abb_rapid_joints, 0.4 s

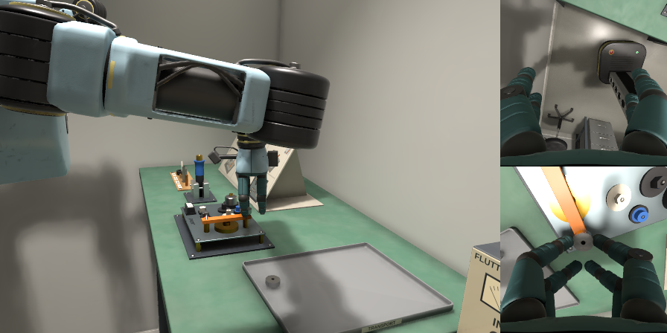R joints 79 27 -89 95 -103 87 -163, 471 -72 76, 4 -3 -100, 63 78 0, 20, tips 18 -18 131, 19 18 131, -19 9 128, -19 -10 128. L joints 118 103 -88 133 -73 116 -56, 281 382 273, 0 0 -100, 0 -100 0, 112, tips 19 66 131, 19 -66 131, -19 -66 131, -19 66 131. Torso joints 683. Base. Camera 11 -693 373, 57 78 -26, 81 -58 2
T_ROB_R: MoveAbsJ [78.9,27.4,-89.5,95.1,-103.1,87.1,-162.6], vmax, fine, tool0;
T_ROB_R: g_MoveTo 19.8;
T_ROB_R: Set_thumb [18.2,-18.2,130.9];
T_ROB_R: Set_index [18.6,17.8,130.9];
T_ROB_R: Set_middle [-18.6,8.8,128.1];
T_ROB_R: Set_ring [-18.6,-9.7,128.0];
T_ROB_L: MoveAbsJ [118.2,103.1,-87.9,133.2,-73.3,115.6,-56.1], vmax, fine, tool0;
T_ROB_L: g_MoveTo 111.7;
T_ROB_L: Set_thumb [18.6,66.1,131.0];
T_ROB_L: Set_index [18.6,-66.1,131.0];
T_ROB_L: Set_middle [-18.6,-66.1,131.0];
T_ROB_L: Set_ring [-18.6,66.1,131.0];
Set_torso [682.8];
Set_base [0.0,0.0,0.0];

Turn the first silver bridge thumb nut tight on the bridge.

T_ROB_R: MoveAbsJ [77.5,28.0,-88.0,96.3,-103.7,89.3,-134.0], vmax, fine, tool0;
T_ROB_R: g_MoveTo 4.8;
T_ROB_R: Set_thumb [18.2,-8.6,127.6];
T_ROB_R: Set_index [18.6,3.3,125.9];
T_ROB_R: Set_middle [-18.6,3.6,126.0];
T_ROB_R: Set_ring [-18.6,-4.3,126.1];
Set_base [-0.1,0.0,0.0];
